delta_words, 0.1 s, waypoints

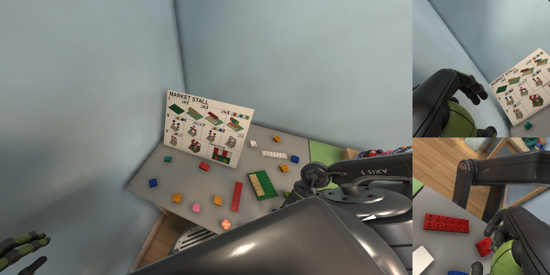R 278 567 70, -1 100 0, -46 0 -89, 27, tips 16 18 107, 16 76 108, 6 44 74, -10 40 66, -22 39 60. L -344 366 -4, 33 64 69, -29 77 -57, 42, tips 15 -18 124, 24 -76 126, 6 -75 125, -10 -40 66, -21 -39 59. Base. Head -19 51. Camera 637, 0 77 63, 100 0 0

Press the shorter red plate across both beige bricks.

R right 14 down 25 near 44 ccw 20 close 6t501503499i501497498m500500500r500500499l501500499 L left 1 near 1 tipnear 1t500501500i500499500m500500500r500500500l500500499 B500500500 E502500
